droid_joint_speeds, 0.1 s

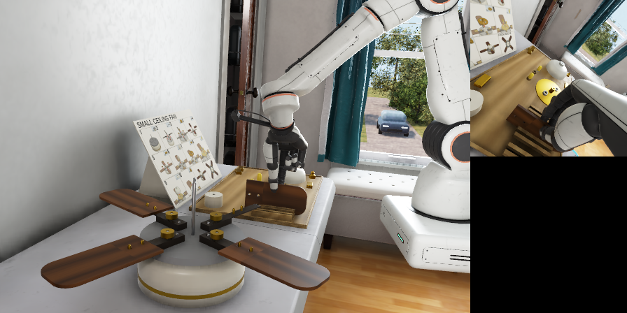R joints -4 11 122 -61 76 107, 485 -103 89, -1 0 -100, -19 -98 0, 0, tips 22 57 176, 34 79 178, 9 78 178, -14 58 87, -30 57 78. Torso joints 417. Base. Camera 497 1046 432, 9 -97 -23, -99 -10 5

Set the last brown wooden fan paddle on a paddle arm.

[0.01, -0.05, -0.02, 0.00, 0.06, -0.07, 1.00, 0.000, 0.000, 0.000, 0.000, 0.000, 0.000, 0.000, 0.000, 0.000, 0.001, 0.002, -0.014, -0.005, 0.005, -0.012, 0.001, 0.000, 0.000, 0.00]
